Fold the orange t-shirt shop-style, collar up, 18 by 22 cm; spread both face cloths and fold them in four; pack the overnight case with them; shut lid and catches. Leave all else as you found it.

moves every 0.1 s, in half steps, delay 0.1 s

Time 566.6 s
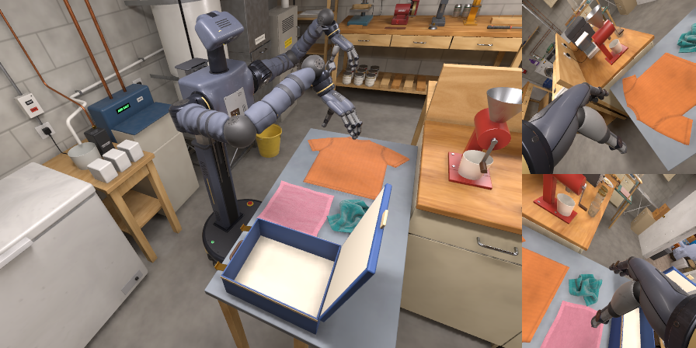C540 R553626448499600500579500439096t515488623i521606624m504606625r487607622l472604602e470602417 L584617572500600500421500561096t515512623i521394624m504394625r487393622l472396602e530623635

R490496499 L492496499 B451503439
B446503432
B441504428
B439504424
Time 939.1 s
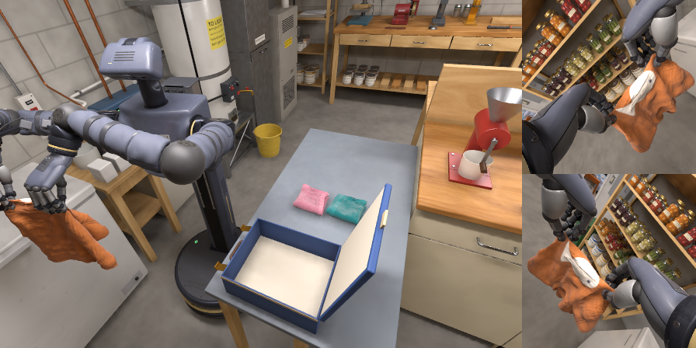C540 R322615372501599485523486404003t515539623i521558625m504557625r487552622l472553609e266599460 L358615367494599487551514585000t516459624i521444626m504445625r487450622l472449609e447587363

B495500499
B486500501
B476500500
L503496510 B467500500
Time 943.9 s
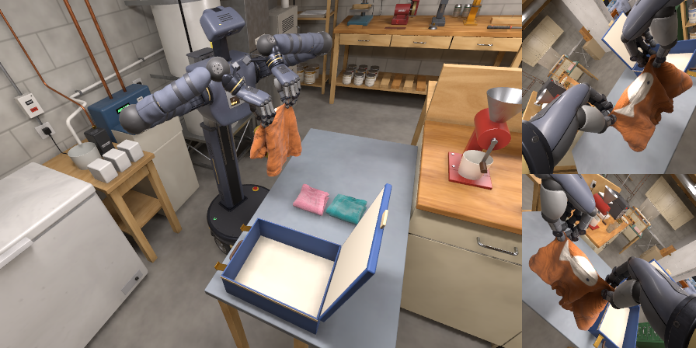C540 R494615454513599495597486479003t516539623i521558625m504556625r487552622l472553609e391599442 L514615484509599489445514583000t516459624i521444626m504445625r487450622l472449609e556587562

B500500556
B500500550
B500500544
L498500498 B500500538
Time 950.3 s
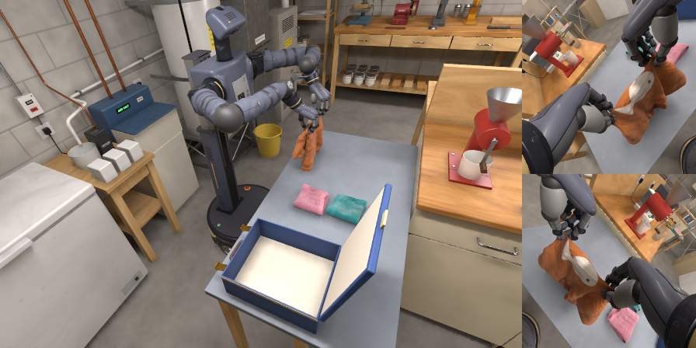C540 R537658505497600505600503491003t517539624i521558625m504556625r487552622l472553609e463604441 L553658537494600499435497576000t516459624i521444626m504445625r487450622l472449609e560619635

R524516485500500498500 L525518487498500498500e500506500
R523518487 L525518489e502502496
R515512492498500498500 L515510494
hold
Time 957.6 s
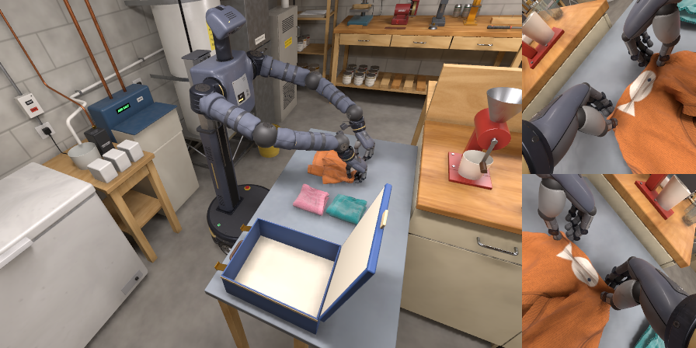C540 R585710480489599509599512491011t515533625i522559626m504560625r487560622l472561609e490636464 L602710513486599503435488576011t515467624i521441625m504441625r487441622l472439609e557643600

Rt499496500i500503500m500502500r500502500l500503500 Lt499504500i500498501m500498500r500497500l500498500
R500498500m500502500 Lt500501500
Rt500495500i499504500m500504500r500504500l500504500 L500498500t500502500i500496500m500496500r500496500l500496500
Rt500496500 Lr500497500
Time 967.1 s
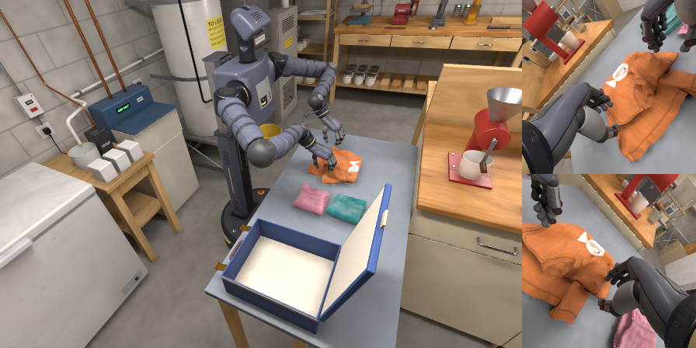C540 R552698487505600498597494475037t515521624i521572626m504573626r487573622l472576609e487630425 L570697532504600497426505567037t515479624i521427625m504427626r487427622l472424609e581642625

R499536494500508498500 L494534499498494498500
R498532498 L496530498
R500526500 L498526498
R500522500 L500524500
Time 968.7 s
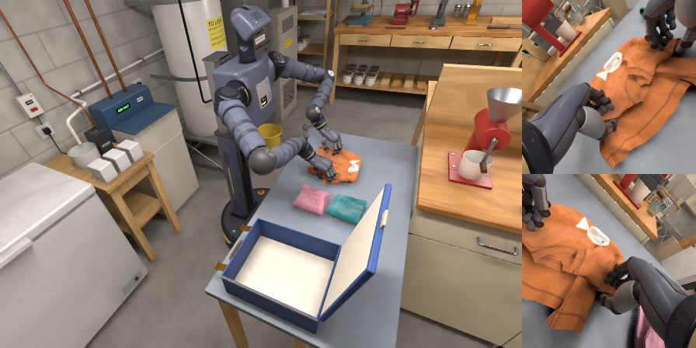C540 R554712485508600498595491470023t515529623i521567625m504568625r487564622l472566609e487639427 L570711531506600495423508563020t516469623i521435625m504433624r487435622l472434609e579650623

R502504498m500498500r500497500l500497500 Lt500498500i500502500m500502500r500502500l500502500
R502504500500500500500t500504499i500496499m500498500 L502500500t500497500i500503500m500502500r500503500l500502500
R502504500500500498500t500504499i500496499m500498500r500497500l500497500 L502500498l500502500
Rm500498500 L504500498498500498500m500502500r500503500l500502500
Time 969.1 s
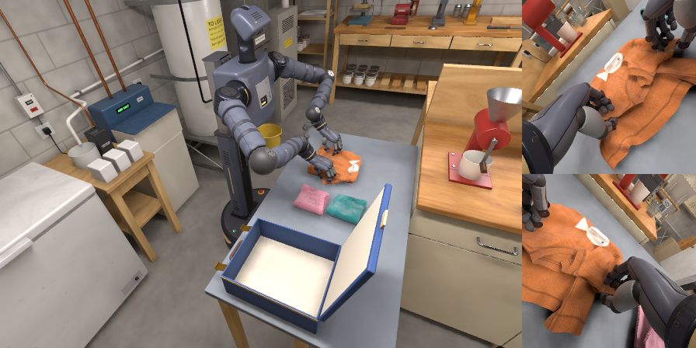C540 R554712485509600497595490471017t515532623i521563625m504565624r487561622l472563609e488639427 L571711530507600494423509563015t516466623i521437625m504435624r487438622l472436609e579651623

R500504498t500502500i500497500 Lt500497499i500503499m500502500r500503500l501503500
R500504500500500500500t500502500 L502502500m500502500
R502502500500500498500i500497500m500499501r500499500l501499500 L502502498500500498500
R502504498500500498500t500502500r500498500l500498500 L502500498498500496500t500499500l500501500
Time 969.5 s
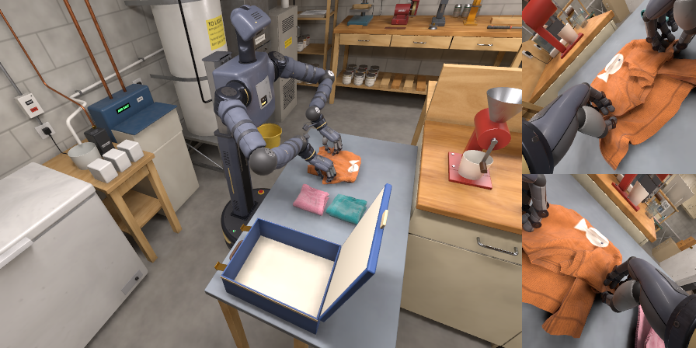C540 R555712485511599497595489471012t516535623i521561625m504563624r487559622l472561609e487639427 L571711530508599493423511563010t516464622i521440624m504438624r487441622l473439609e578651623

R502504498500500498500t500502499i500497499m500498500 L502500498
R500504500500500498500t500503499r500498500l500498500 L502502498498500498500
R500504500498500498500m500499500 L504502498498500498500t500499500m500501500r500501500
R502502498498500498500i500498500 L504500498498500496500t500498500i500501500
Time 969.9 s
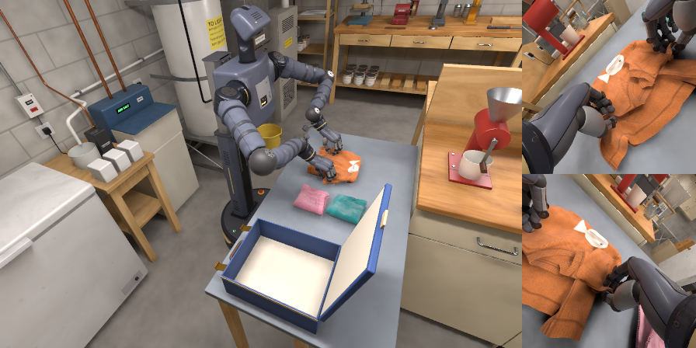C540 R555712485513599496595487471007t516537622i521558624m504560624r487557622l472559609e487640427 L572711529510599492424513563009t516463622i521441624m504439624r487442622l473440609e578651623

R502502498500500496500t500501500l500499500
L500502498498500498500r500501500l500501500
Rt500501500i500499500r500499500 Li500501500m500501500
Rm500500501
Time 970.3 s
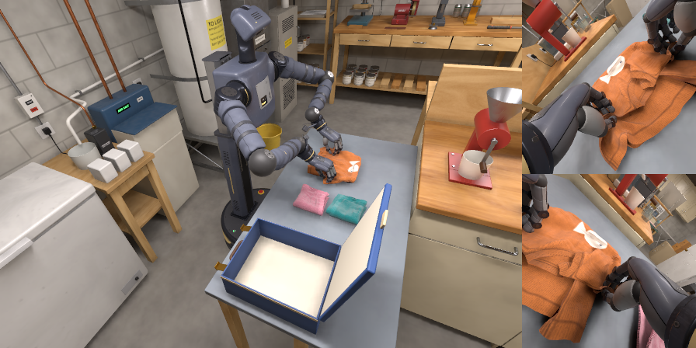C540 R556712484515599496594484471005t516538622i521557624m504559624r487556622l472558609e487641427 L572711529512599490424516563007t516462622i521442624m504440624r487443621l473440609e578652623

Rl500499500 Lt500498499i500501500r500501500l500501500
Rt500502500i500499500r500499500 Li500501500
Rm500499500 L500500500m500501500
Ri500498500 Lt500499500
Rt500502500r500499500l500499500
Rr500498500
Rt500503499m500499500l500498500 Li500501500r500501500l500501500
Ri500498499
Lt500499500
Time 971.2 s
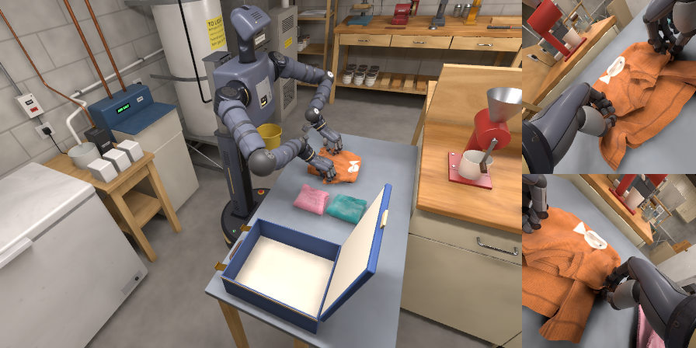C540 R556712484515599496594484471003t516539623i521556625m504558624r487554622l472556609e487641427 L572711529512599490424516563004t516461622i521443624m504441624r487444622l472442609e578652623

Rm500499500 Lt500498500m500501500
hold
Li500501500r501501500l500501500
Lm500501500r501502500
Li500502500
Lt500498499m500501500l500501500
Lm500501500
hold
L502502500
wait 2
L500502500
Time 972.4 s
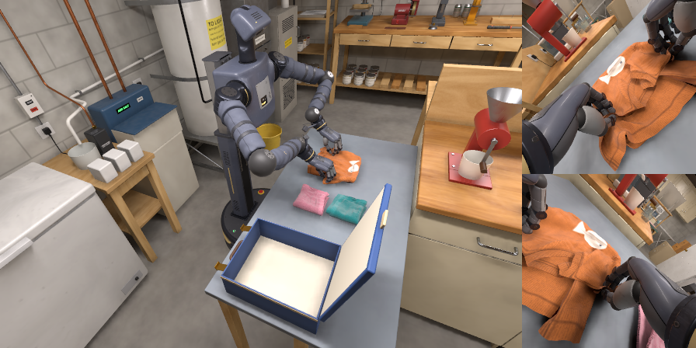C540 R556712484516599496594484471003t516539623i521556624m504558624r487553622l472555609e487641427 L572711529512599490424516563001t516460622i521445624m504443624r488446622l472444609e578652624

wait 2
L500500500
R500496500 L502494500e506490497
R500488500 L504488500
R502482498500500502500 L504482500502500502500
R504478496500500504500 L506478499502500504500
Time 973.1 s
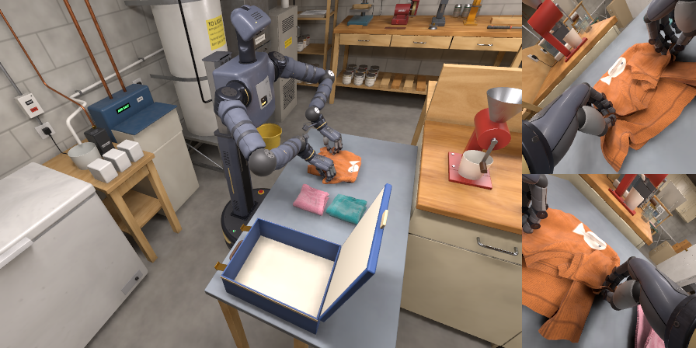C540 R556710484515599496594484471002t516539622i521556624m504557624r487553622l472555609e487640427 L573709529512599490424516563001t516460622i521445624m504443624r488446622l472444609e579650623

R504474496501500506500 L508476499502500504500
R506472495e506474495 L510474499502500504500
R506474495502500504500e504474496 L510474499502500504500
R506474495503500506500 L512476499504500504500
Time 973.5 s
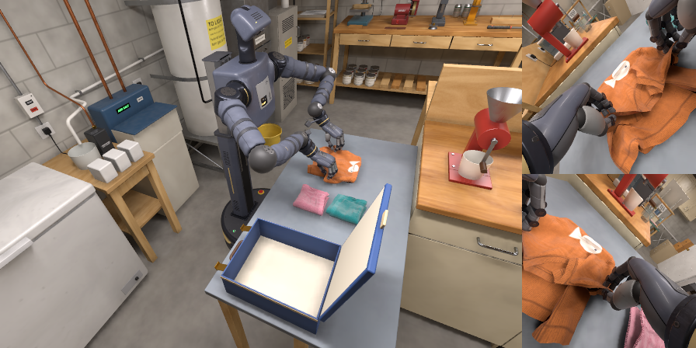C540 R557705483512599496595487471002t516539622i521556624m504557624r487553622l472555609e487636426 L574704529509599492423512563001t516460622i521445624m504443624r488446622l472444609e580647623

R507474495 L512474499
R509474493500500504500 L514474496502500504500
R511474491501500506500 L516474496502500504500
R515474490503500506500 L519472494502500504500
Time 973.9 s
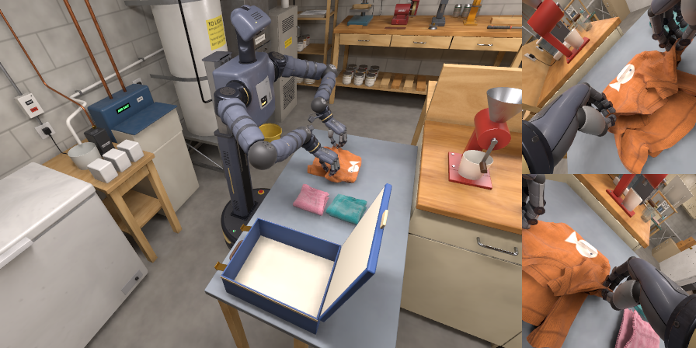C540 R559699482508600497595492471002t516539622i521556624m504557624r487553622l472555609e487630425 L577698528506600495423508563001t516460622i521445624m504443624r488446622l472444609e582642623

R517476490502500504500 L521472492504500504500
R517476488500500504500 L523472491504500504500
R519474488500500504500 L523472491502500504500
R519474490502500504500e508474501 L523472491502500504500e507474493
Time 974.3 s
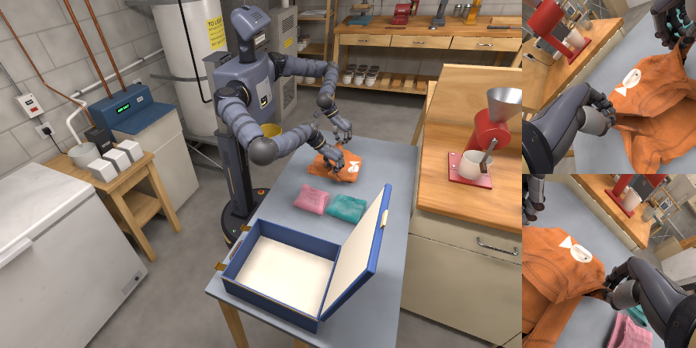C540 R562694480505600498595495471002t516539622i521556624m504557624r487553622l472555609e488627425 L582693527504600497423505564001t516460622i521445624m504443624r488446622l472444609e583639622

R519474490502500504500 L523472491502500504500
R519476488500500504500 L525472491502500504500
R519476488500500504500 L523472491502500504500
R517476490500500504500 L521474492
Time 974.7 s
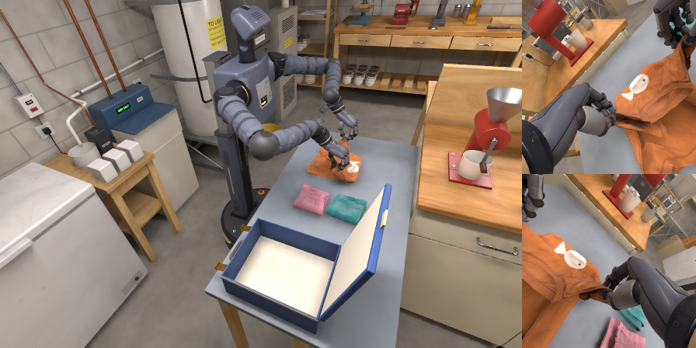C540 R566689477502600499596498471002t516539622i521556624m504557624r487553622l472555609e489622425 L587687525501600499423501564001t516460622i521445624m504443624r488446622l472444609e584634621

R511484495 L513482494502500502500
hold
L500500500
hold
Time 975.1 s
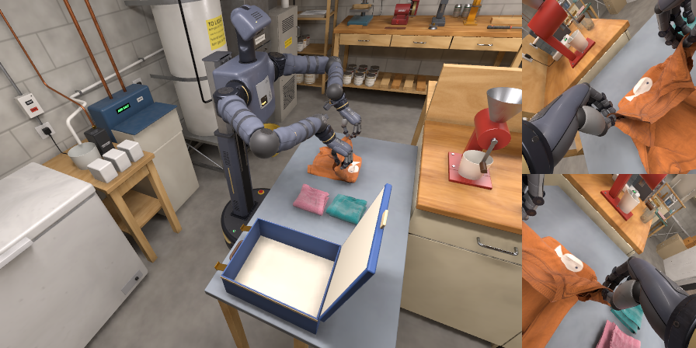C540 R568686476500600500596499471002t516539622i521556624m504557624r487553622l472555609e490620425 L589684524500600500423500564001t516460622i521445624m504443624r488446622l472444609e585632620

hold
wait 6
R511496493 L515492494500498500500
R525490487500502502500 L531486488
R530488484 L538482484t500498500
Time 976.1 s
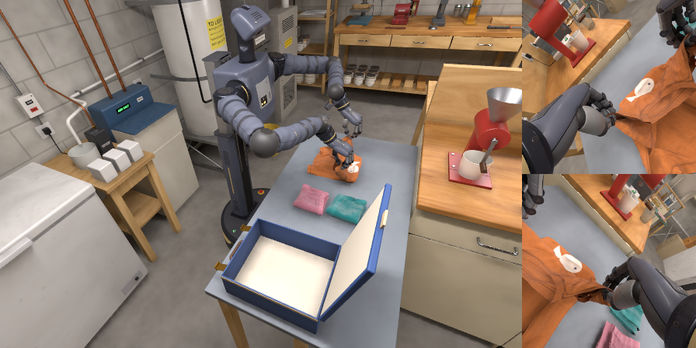C540 R570685475500600500595500470002t516539622i521556624m504557624r487553622l472555609e491620426 L592683523500600500422500563001t516460622i521445624m504443624r488446622l472444609e585631619

R530488484 L538482484500498500500
R531488486 L537482486m500501500
R531486486 L535482486500498498500i499502499r500501500l500501500e505486489
R528488485500502498500 L537482486500498498500e505486487
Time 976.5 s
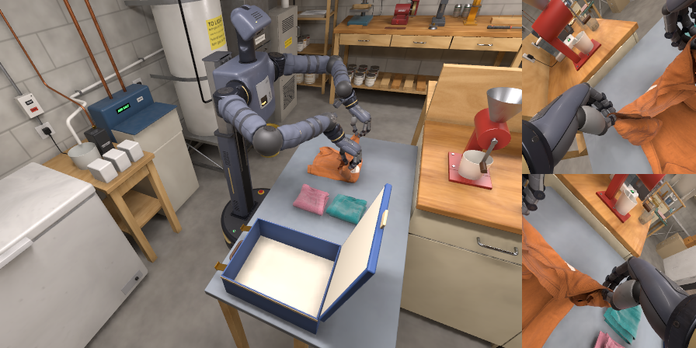C540 R576683472499600500595501470002t516539622i521556624m504557624r487553622l472555609e492619427 L599679520500600500422499562000t516459622i521444624m504443624r488446622l472445609e586630617

R528488485 L536482484t500498499m500501500e505488487
R531492486e513490507 L536486484500498500500e504492483
R531494486 L537490486e504492481
R528498485 L535498486500498500500
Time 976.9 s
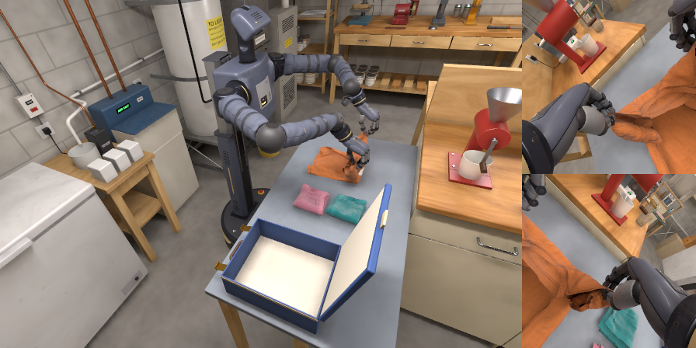C540 R583681469500600500595500469002t516539622i521556624m504557624r487553622l472555609e495617428 L607676517500600500421500561000t516459622i520444624m504444624r488447622l472445609e587627614

R528504485500502500500 L534506484t500498500
R529510487 L534512484498498498500
R529514487 L536516484498498498500
R529514487 L536518484500498500500i500503500r500501500
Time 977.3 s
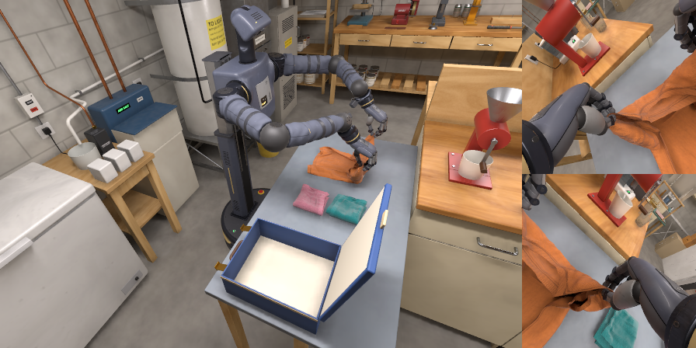C540 R590683465500600500595500468002t516539622i521556624m504557624r487553622l472555609e499618430 L616678513500600500420500560000t515459623i520444624m504444624r488447622l472445609e588628609

R529514487 L534516484500498500500t500497499l500501500
R528514485500502500500 L534516484m500501500
R529512487 L534516484500498500500i500503499r500501500
R529514487 L534518484500496500500
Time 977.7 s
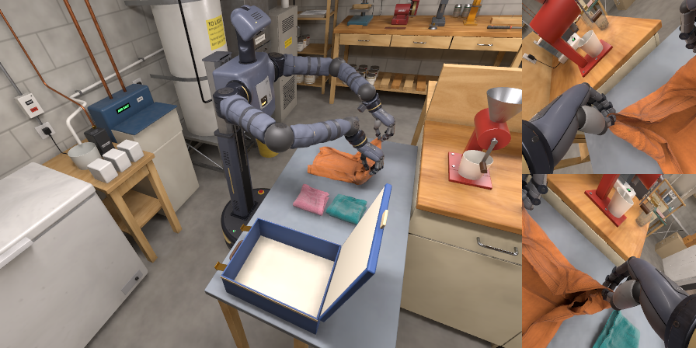C540 R595686463500600500595500467002t516539622i521556624m504557624r487553622l472555609e502620432 L623681510500600500419500559000t515459623i520445625m504445624r488448622l472446609e588630605

R527516487e520504514 L532520484t501496499m500501500
R525520487 L528522485i500503499e499506476
R523520487 L527524487500498498500e498504480
R519524490 L525526489i500504499r500501500l500501500
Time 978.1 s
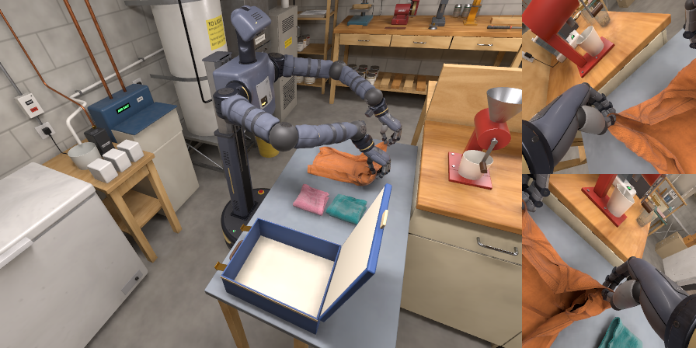C540 R602690460500600500595500467002t516539622i521556624m504557624r487553622l472555609e506622436 L630686506500600500418500557000t515459623i521445625m504445625r488449622l472446609e588632598

R519524490500502498500 L523532489500498500500
R519524490 L523530487500498500500m500501500
R519526490 L521530488
R519526490 L521530490500498500500t500495499
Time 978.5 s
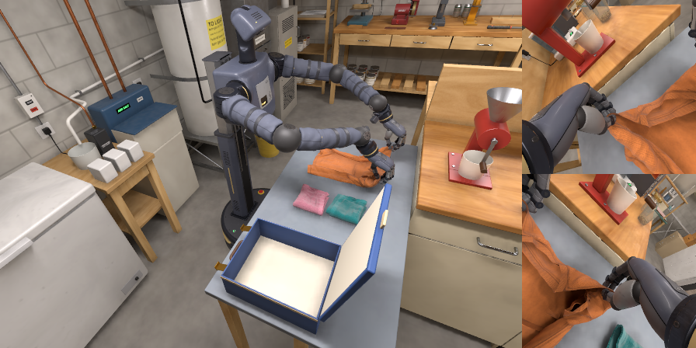C540 R605695458500600500594500467002t516540622i521556624m504557624r487553622l472555609e508625438 L634692504500600500417500556000t516459623i521445625m504446625r488449622l472447609e587634594

R519524490 L523528489l501501500
R517524490 L521528490500498498500
R517522492 L517528490500498498500i500505498m500501499r500501500
R513522492 L515526492l500501500
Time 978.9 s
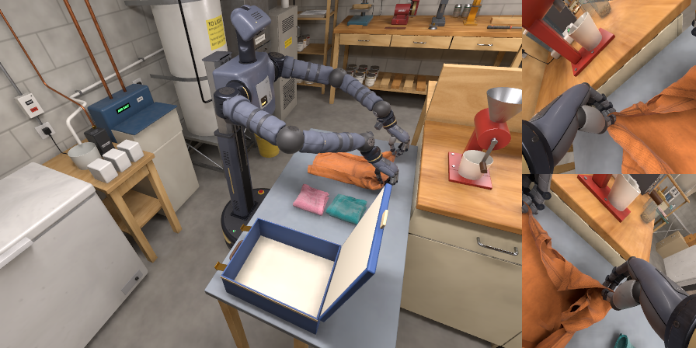C540 R609700456500600500594500467002t516539622i521556624m504557624r487553622l472555609e511628441 L639699502500600500417500555000t515459623i521445625m504446625r488450622l473448609e586637589

R511520495 L513522492
R509520495 L511522495i499505499m500501500
R509520495 L509522495
R510518497 L508522497
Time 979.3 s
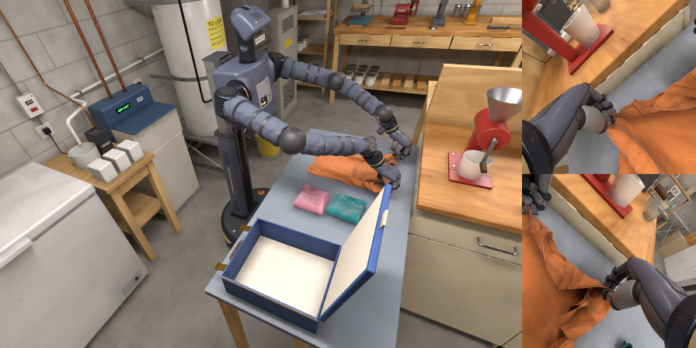C540 R612705454500600500594500467002t516539622i521556624m504557624r487553622l472555609e513632444 L642704500500600500417500555000t515459623i521446625m504446624r488450622l472449609e584640584

R510518497 L507522495t501494498m500502500r500501500
R507518495 L509522495
R507518495 L507520495l500501500
L504512498t501493498i500505498
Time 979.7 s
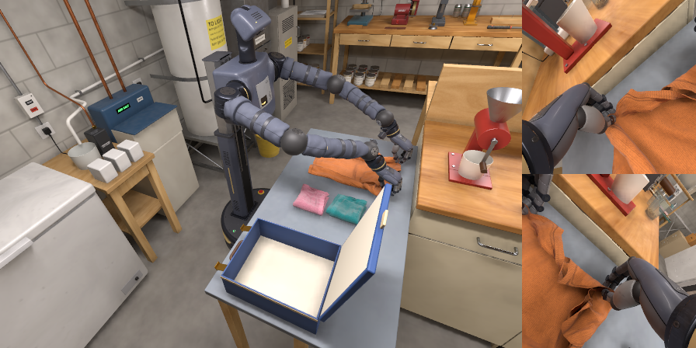C540 R614709454500600500594500467002t516539622i521556624m504557624r487553622l472555609e515635446 L644709499500600500417500555000t515459624i521446625m504447625r488451622l472449609e583642581

hold
hold
R500500500
hold
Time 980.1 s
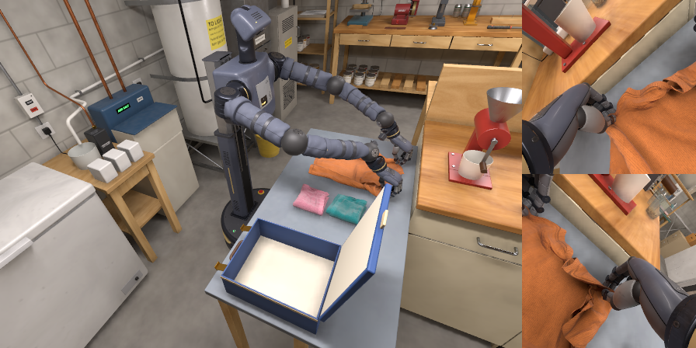C540 R614709453500600500594500467002t516539622i521556624m504557624r487553622l472555609e516635447 L644710499500600500417500555000t515459624i521446625m504447625r488451622l472450609e582643579

hold
hold
L500498500
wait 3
R500502500t500506498i500496499m500498499 L500502500t501490497i499507498m501502499
R500504500t502518493i499490497m500495498 L500504500t503478490i499514494m501506497
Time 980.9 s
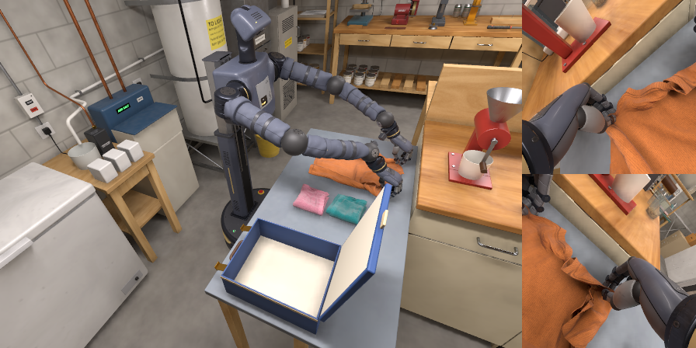C540 R614710453500600500594500467002t516539622i521556624m504557624r487553622l472555609e516636447 L644710499500600500416500555000t515459624i521446625m504447625r488451622l472450609e582643579

R500506500t504530484i499483492m500492496 L500506500t505466481i498521490m501509495r499501500
R500506500t504529485m501492497r500499500 L500506500t505465480i498522490m500510495
Rt503524489i499485494m501493498l500499500 L500504498t504474487i498516493m500506497r500498500l500498500
R500502500t502519491i499487495m501495498 Lt501492496i498505497m500500499r500494500l500494500
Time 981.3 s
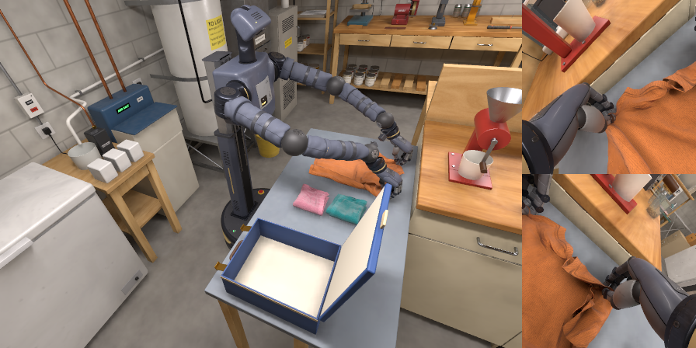C540 R614711453500600500594500467000t516542622i521556625m504556624r487553622l472555609e516636448 L644711499500600500416500555000t515456623i523447625m504448624r487452622l472450609e582644579

Rt501515494i500488496m500495498r500498500l501498500 Lt500505501i499497500m501495501r500492500l500491500
Rt501510496i501490497m500497499 Lt500508502i499497500m501495501r500493500l500494500
Rt500506498i500492498 Lt501509502i499497500m501496501l500496500
Rt500505499i500494499m500498500l500499500 Lt501508501i499496500m500496500r500495500l500496500
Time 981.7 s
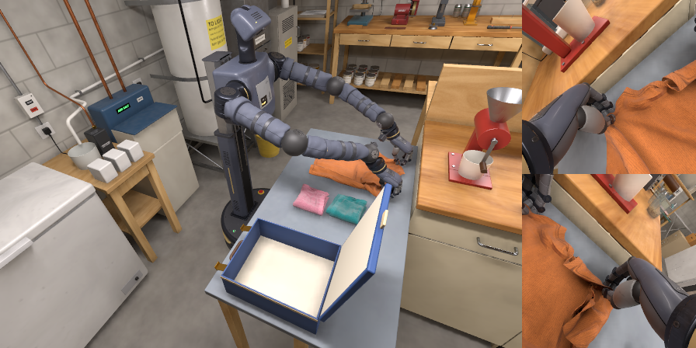C540 R614711453500600500594500467000t516541623i521556625m504556624r487551622l473553609e516636448 L644711499500600500417500555000t515460624i521444625m504444625r487445622l472442609e582644579

Rt499502500i500496499m500499500r500502500l499502500 L502500500t500504500i500497500
R502500500t499497500i500502499m500503500r500507500l500506500 Lt500503500i500497500m500497500r500496500l500496500
R504500500t499492501i500506500m500506500r501508500l500508500 L504500498t500502500i501497500m500497500r500497500l500496500
R506500499t499494501i500505500m500504500r500508500l500507500 L504498498t500503500i500496500m500496500r500496500l500496500
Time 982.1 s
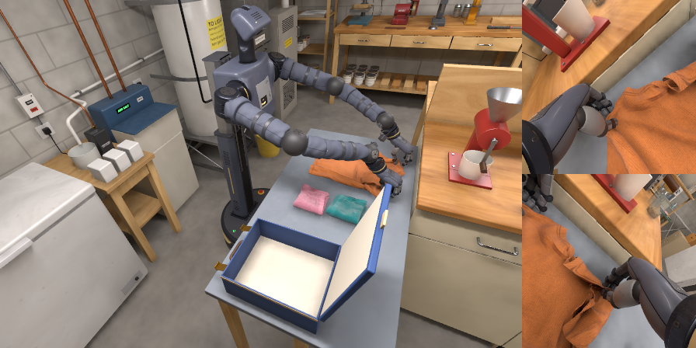C540 R615711453500600500594500467003t516539623i521556625m504557625r487555622l472556609e516637448 L644711499500600500417500555012t515467624i521440625m504440625r487439622l472438609e581644578

R506498497t499491501i500508501m500507501r500509500l500507500 L504498498t500504500i500496500m500496500r500496500l500496500
R504498498i500504500m500504500r500506500l500507500 L504498498i500497500m500497500l500497500
R504498498t500492500i500506500m500506500r500507500l500508500 L504498498t500504500i500496500m500496500r500496500l500496500
Rt500497500i500502500m500502500r500503500l500504500 L504498498t500503500
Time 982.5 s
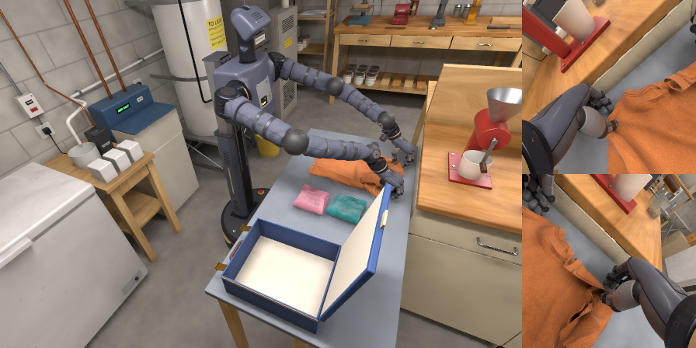C540 R616711453500600500594500467018t515531624i521563626m504563625r487564622l472564609e517637449 L645711498500600500417500555020t515471624i521436625m504436625r487435622l472433609e581644577

R502496498t500495500i500506500m500506500r500506500l500506500 L504494498t500505500i500495500m500495500r500495500l500495500
R502490498t500497500i500503500m500504500r500503500l500503500 L502490498m500497500l500497500
R502480498500498500500t500497500i500504500m500504500r500503500l500504500 L500482502498502500500i500497500m500497500l500497500
R498472498500496498500t500498500e494478487 L498474504498504498500t500502500
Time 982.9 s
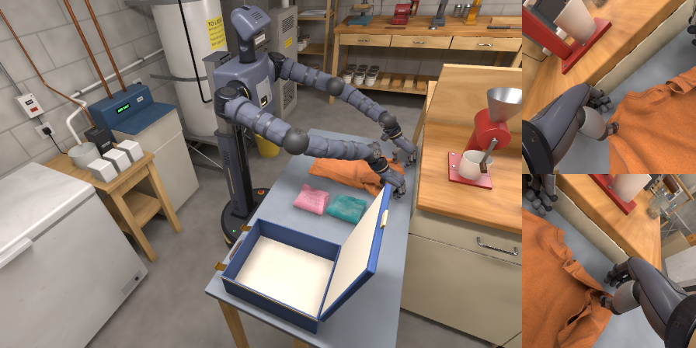C540 R616710452500600500594500467029t515525624i521569625m504569625r488569622l472571609e517636449 L646710498500600500417500555029t515475624i521431625m504431625r487430622l472429609e581643576

R496466500498494496500 L498466504498504496500r500499500
R496462500498494496500r500501500 L496462504498504496500e515478524
R494462499500496498500 L496460504498504498500
R494460499500496496500m500501500l500501500 L497460506498504498500i500499500m500499500l500499500
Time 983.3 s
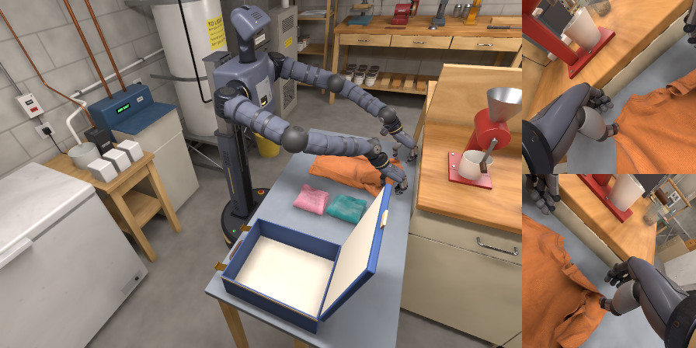C540 R616703452502600499595497470032t514524624i521570626m504570625r487571622l472573609e515632446 L646703498502600498418503557032t515477624i521430625m504430625r487429622l472427609e583640581

R494462501500494496500 L493464509500506498500
R490464501500494498500t501499500i500501500r500501500 L489464511500506498500t500501500r500499500
R484468502500492500500 L483466514500508498500
R480474504500490500500 L476468517500512500500l500499500
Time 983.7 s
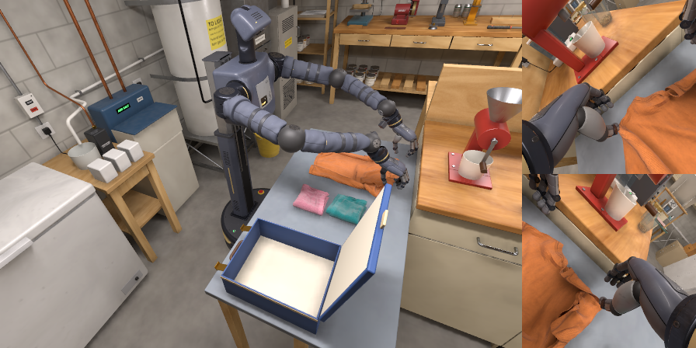C540 R614695452505600499596495474033t515523624i521571626m504571625r487571622l472574609e512628442 L644695500504600497420505560033t515477624i521429625m504429625r487429622l472427609e586636587

R477474507500490500500t500499500 L470470522500512502500
R475476509500488502500i500501500m500501500l500501500 L467472524500512502500t500501500i500499500m500499500
R473478507500488502500 L465472524500514502500
R475478507500488502500t500499500r500501500e480480482 L465472524502514502500r500499500e505478542
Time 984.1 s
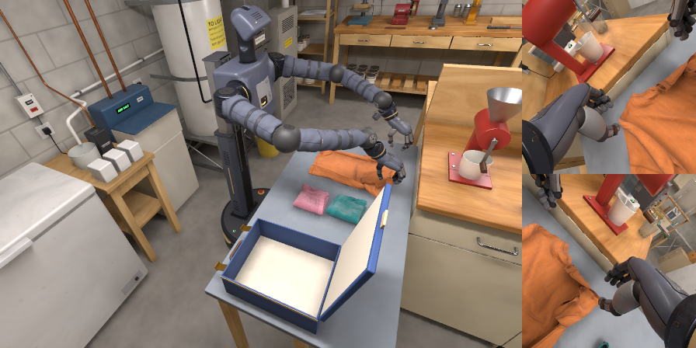C540 R610690453504600499598495481034t515522624i521572626m504571625r487572622l472574609e508625437 L638689504504600497426505567034t515478624i521429625m504429625r487428622l472426609e587634596

R475478507500488502500 L465474526502512502500e503480542
R473478507500488502500t500499500l500501500 L465474526502512502500i500499500l500499500
R473478507500488502500 L467474524502514502500
R473478507500488502500t500499500i500501500m500501500 L465472524500514502500t500501500m500499500r500499500
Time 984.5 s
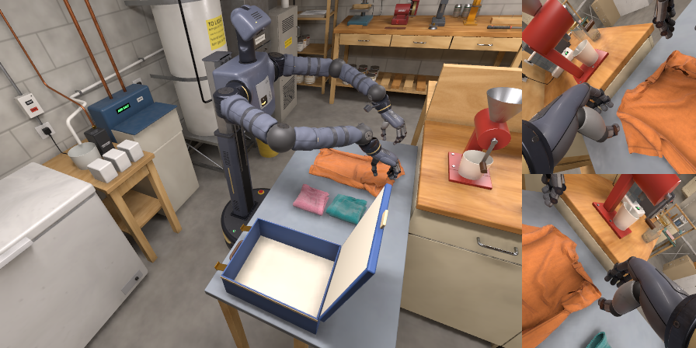C540 R604685455503600499599497490036t515522624i521572626m504572625r487573622l472575609e503621433 L631683510503600498433503574035t515478624i521428625m504428625r487427622l472426609e588630605

R473478507500488502500 L465472524500512502500
R475478507500488502500t500499500r500501500l500501500 L465472524502512502500l501499500
R475478507502488502500 L465472524502514502500
R473478509502488502500t500499500m500501500 L467472524502514502500t501501500i500499500m500499500l500499500
